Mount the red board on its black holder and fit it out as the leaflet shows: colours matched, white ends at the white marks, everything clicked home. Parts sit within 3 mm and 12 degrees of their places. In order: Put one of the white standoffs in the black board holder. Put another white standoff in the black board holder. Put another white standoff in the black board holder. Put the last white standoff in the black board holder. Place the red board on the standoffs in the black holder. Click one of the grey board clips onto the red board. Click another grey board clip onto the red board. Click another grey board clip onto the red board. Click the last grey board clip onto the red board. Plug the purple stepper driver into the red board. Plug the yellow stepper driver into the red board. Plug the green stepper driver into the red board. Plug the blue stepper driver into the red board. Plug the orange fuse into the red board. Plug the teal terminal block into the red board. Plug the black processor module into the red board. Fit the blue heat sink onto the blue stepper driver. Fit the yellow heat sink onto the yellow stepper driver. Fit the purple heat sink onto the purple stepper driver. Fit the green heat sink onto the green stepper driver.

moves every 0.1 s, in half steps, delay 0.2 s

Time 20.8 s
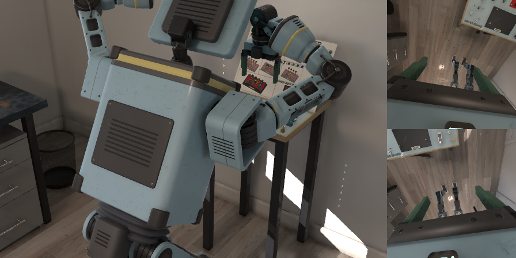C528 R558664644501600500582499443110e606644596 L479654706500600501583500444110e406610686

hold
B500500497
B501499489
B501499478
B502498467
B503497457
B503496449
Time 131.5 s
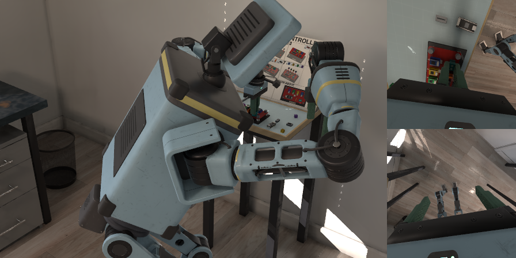C528 R588664554500600499512499401110e584644487 L562723698501600499439500421012e489666723

L502498499
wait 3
L500500500
L500502500500500500514
L502502499500500500507
hold
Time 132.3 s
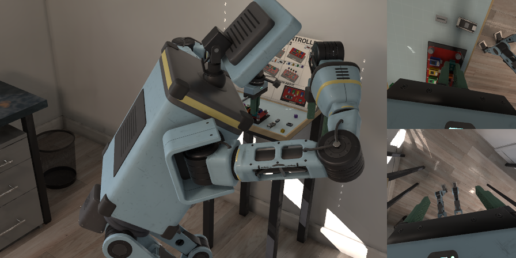C528 R588664554500600499512499401110e584644487 L562723698501600499439500421012e489666723

hold
L498498501
L498486501
L502474499500498500500
L508466494500488500500
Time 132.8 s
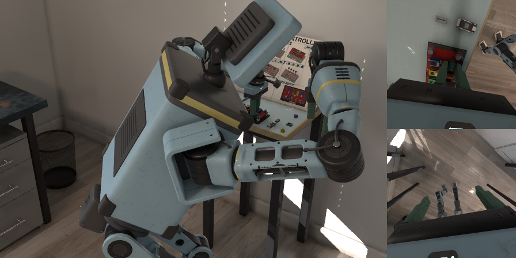C528 R588664554500600499512499401110e584644487 L563723698501600499439500421019e489666723

L512468488500474500500
L518482482500456500500
L522498476500442500500
L524508475501436502500
L522510476501436502513e532474498
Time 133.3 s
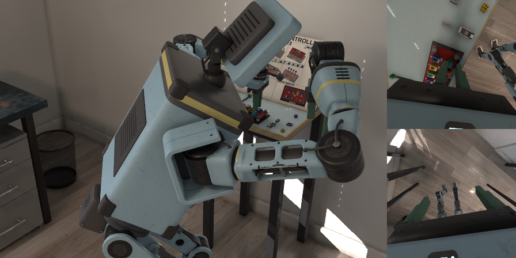C528 R588664554500600499512499401110e584644487 L565716695502600499455500411019e492662723

L523508478500436500500e531482496
L521510479500436500500
L521510479500438500500
L521510479500436500500
L523510478500436500500
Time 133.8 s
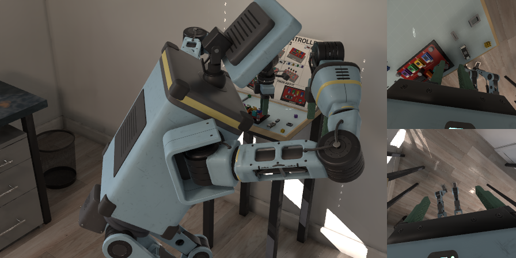C528 R588664554500600499512499401110e584645487 L571718689501600500513500401032e502655722

L522512476500438500500
L521518479499446498500
L516520483499458498500
L509514491500476500500
hold
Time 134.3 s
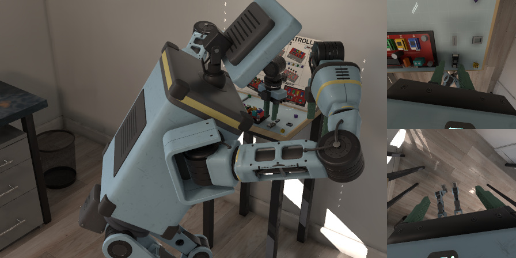C528 R588664554500600499512499401110e584645487 L577722683501600500564500424032e511649720

hold
hold
hold
L502510499499500498500
L502520499499498498500e503510501
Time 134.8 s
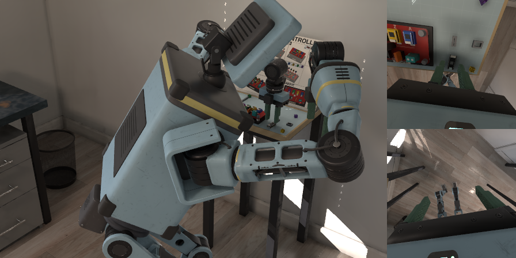C528 R588664554500600499512499401110e584645487 L578724682501600500572500431032e513649719

L500522500e504514503
L498518501e503508501
L500510500e504498498
L500506500500500500477e502502499
hold
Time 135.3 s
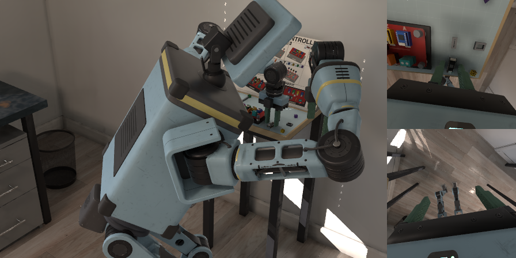C528 R588664554500600499512499401110e584644487 L578728682501600500573499431032e514650719

hold
hold
L500496500
L500478500
L498458501500496500500
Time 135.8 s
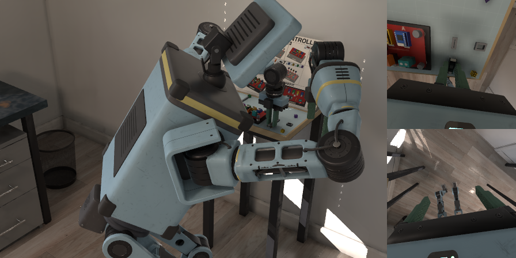C528 R588664554500600499512499401110e584645487 L578728682501600500573499431017e514651719

L487446510500474500500
L475446523500452500500
L464460532500440500500
L457480536501436502500
L456492538501434502500
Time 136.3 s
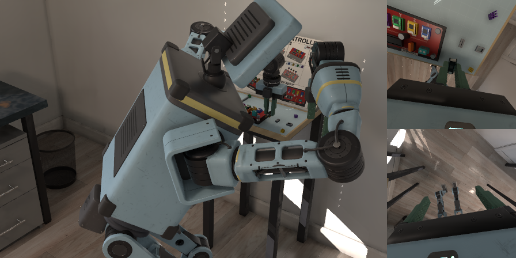C528 R588664554500600499512499401110e584645487 L575716685502600500587498451017e508650720

L458494538501434502500
L458496538498432501500
L460496537500432500500
L460496537501434502500
L458496538501434502500e454552495
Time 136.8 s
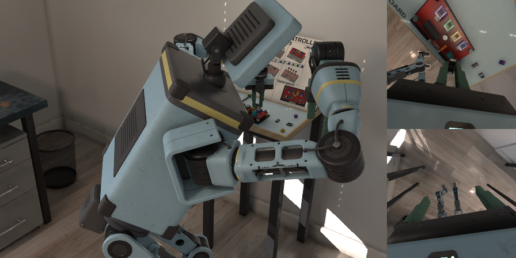C528 R588664554500600499512499401110e584645487 L563714696502600500599498511017e492662723

L456498538501434502500e452552492
L454502539501434502500e455550488
L460516537500440500500
L464530531500450500500
L480534518501472502500
